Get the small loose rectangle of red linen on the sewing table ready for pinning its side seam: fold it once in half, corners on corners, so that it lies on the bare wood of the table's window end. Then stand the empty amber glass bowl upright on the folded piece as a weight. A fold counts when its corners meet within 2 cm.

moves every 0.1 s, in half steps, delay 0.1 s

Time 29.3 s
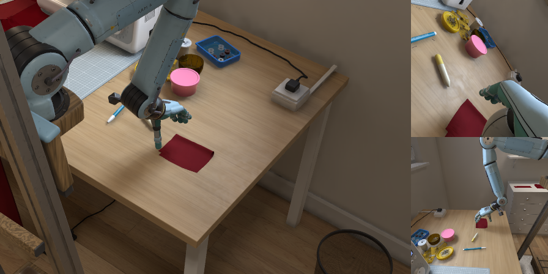C543 R505830606520598498543493590096t515488623i521605624m504606626r487606622l471604603e510690592

hold
hold
hold
R503494523500502500500
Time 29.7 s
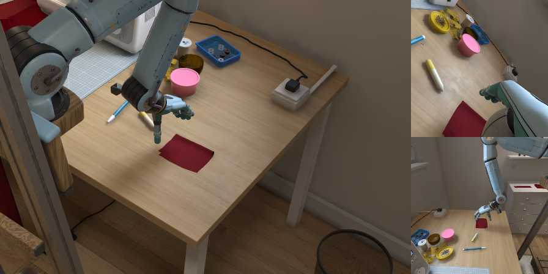C543 R505827606517599498549493587096t515488623i521605624m504606625r487607622l471604602e510687590

R507488549501506502500
R512482583501510504500e474470515
R515478602503514505500
R518476619503516507500
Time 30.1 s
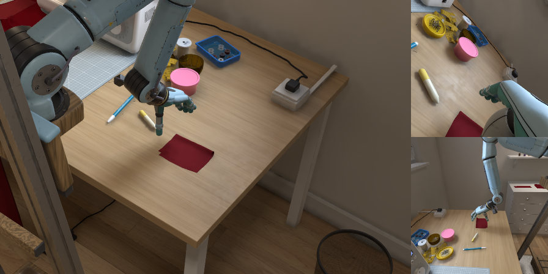C543 R507826615515599498553494585096t515488623i521605624m504606625r487607622l471604602e508684592

R520476628503516507500
R521476630503516507500
R521478632503516507500
R520480634503516507500
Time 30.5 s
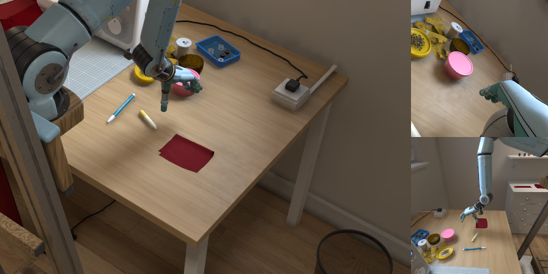C543 R511822637511599498561495579096t515488623i521605624m504606625r487607622l471604602e501679597

R521482632503516505500
R521484632503518505500e441514550
R521486630503518505500
R521488632503518507500
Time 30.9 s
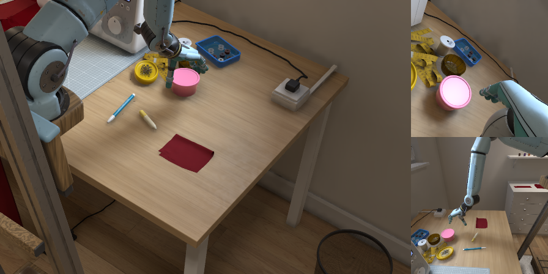C543 R514820659507600498569497572096t515488623i521605624m504606625r487607622l471604602e491679604

R521494630503516507500
R517498615503514505500
R514502598503510503500
R513506585502508500500e432558544
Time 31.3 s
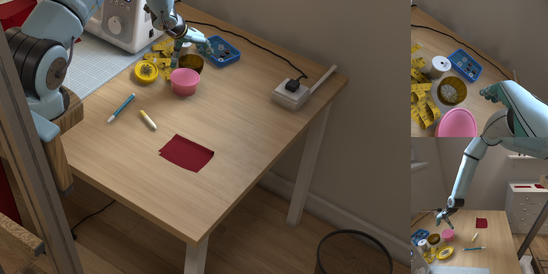C543 R518819681503600498575499566096t515488623i521605624m504606625r487607622l471604602e477686615

R513510585502506500500e464566531
R512514589501508502500
R512516583503508503500
R513516569501508502500
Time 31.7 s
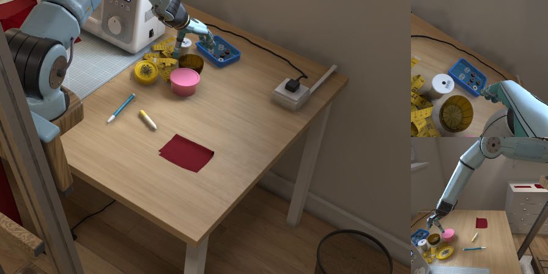C543 R520822696502600499578499563096t515488623i521605624m504606625r487607622l471604602e470696621

R509512549501504502500
hold
R502500511
hold
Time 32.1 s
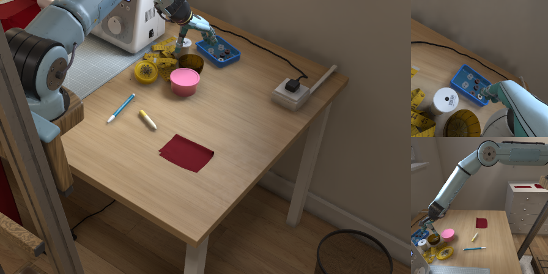C543 R521824704500600500580500561096t515488623i521605624m504606625r487607622l471604602e477707619

hold
hold
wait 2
R499496496
hold
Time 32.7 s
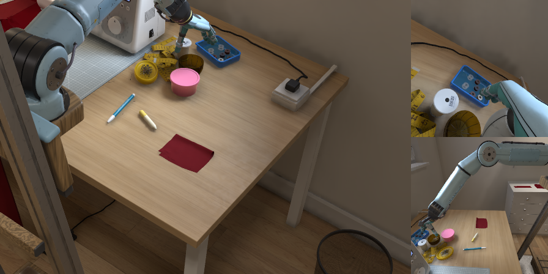C543 R521824705500600500580500561096t515488623i521605624m504606625r487607622l471604602e477707619

hold
hold
R499514494
R500532490
R499550487
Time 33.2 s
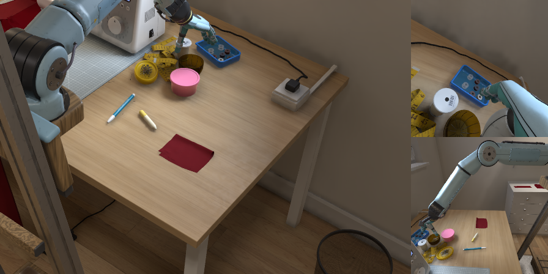C543 R521824704500600500580500561096t515488623i521605624m504606625r487607622l471604602e477707619

R499556487
R498554491
R499554494
R499546498
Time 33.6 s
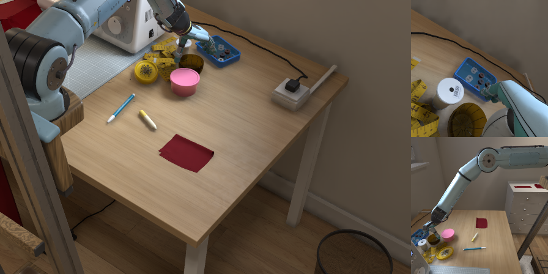C543 R521833702500600500580500561096t515488623i521605624m504606625r487607622l471604602e477714620

R499540498
R499526498
hold
hold
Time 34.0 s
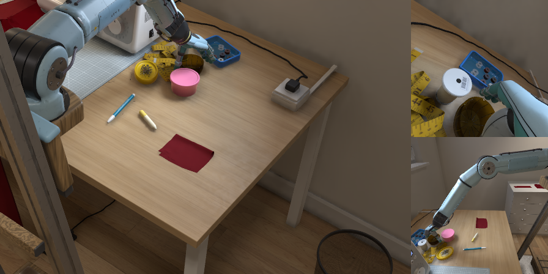C543 R521841702500600500580500561096t515488623i521605624m504606625r487607622l471604602e477722620

hold
R500496500
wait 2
Rt500506502i500498501m500498500r500498500l501499501
R499500498t500509501i500495501m500495500r500495500l501497502
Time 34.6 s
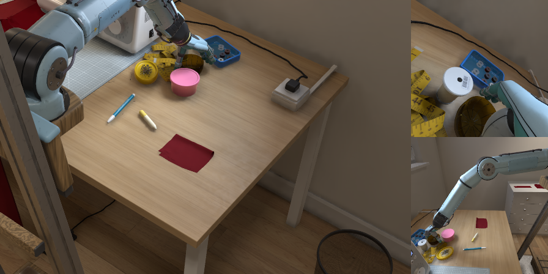C543 R521842702500600500580500561096t515488623i521605624m504606625r487607622l471604602e477722620

hold
Rt500501500i500495500m500495500r500496500l500497501
Rt500497500i500495500m500495500r500496500l500496502
R500496500t500497500i500495500m500495500r500496500l500495502
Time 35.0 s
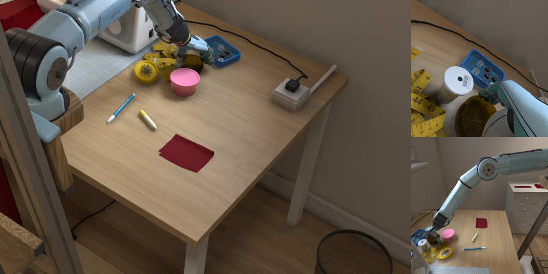C543 R521842702500600500580500561089t515496624i521599625m504601625r487602622l473600605e477723620

Ri500495500m500495500r500496500l500495502
Ri500495500m500495500r500496500l500495502
Ri500495500m500495500r500495500l499495501
Ri500495500m500495500r500495500l499496500
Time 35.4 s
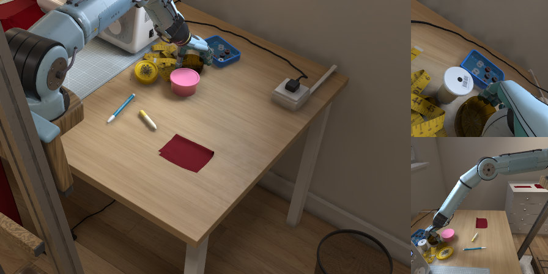C543 R521842702500600500580500561085t515493624i521592625m504594625r487596622l473590609e477723620

Ri500499500m500495500r500495500
Ri500501500m500495500r500495500
Rm500495500r500495500l499503498
Rt500506501i500497500m500499500r500494500l499503498
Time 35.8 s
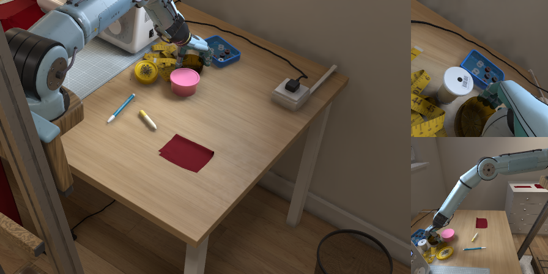C543 R521842702500600500580500561082t515492624i521590625m504589625r487590622l473583611e477723620

Rt500513502i500493500m500499499l499503498
R499494498t500520502i500490500m500497499l499503498
R499474498t500517502m500494499l499503498
R498448500i500489500m500492500r500499500l499502498e495450503
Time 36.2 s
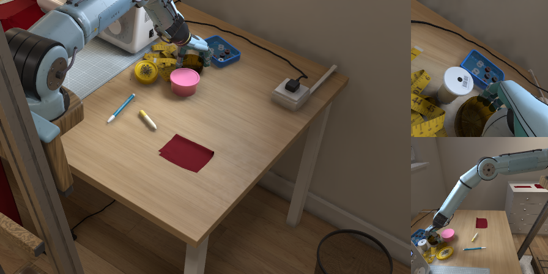C543 R521842702500600500580500561076t515498625i521589625m504589625r487584622l473582611e477723620

R500422500i499488500e493426503
R499410496e498414500
R500408482r500499500e497404497
R498416465e487398495
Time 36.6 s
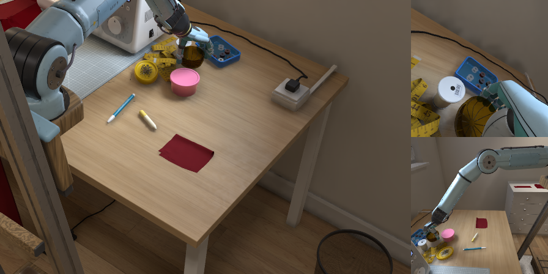C543 R521832702500600500580500561076t515498625i521588625m504589626r487584622l472584609e476712620

R497440444e465408502
R496464429
R499482418498502500500e467440501
R499490405e515442481
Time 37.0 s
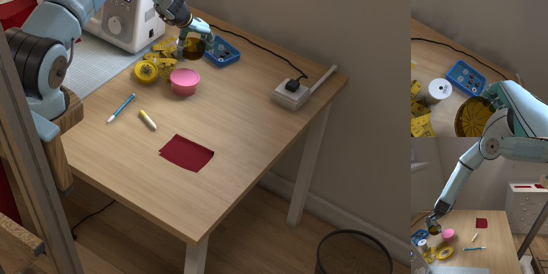C543 R521821695500600500579500561076t515498625i521588625m504588626r487583622l472584609e471697620

R499494397e567442458
R497498390
R497496382
R495496372
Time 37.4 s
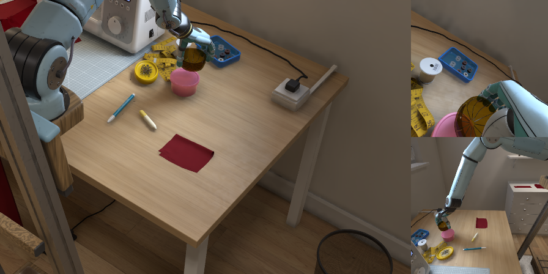C543 R521820678501600500580500560076t515498625i521588625m504588626r487583622l472584609e477687615

R497496364
R495496361
R496496359
R496496359t499515501m501493499e577476423
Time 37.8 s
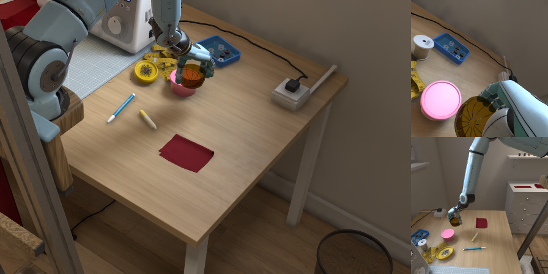C543 R521820656501600500580499560076t515498625i521588625m504588626r487583622l472584609e492679604

R496500357e575484423
R498508360e573496425
R496524366e569516434
R497540372e567536442
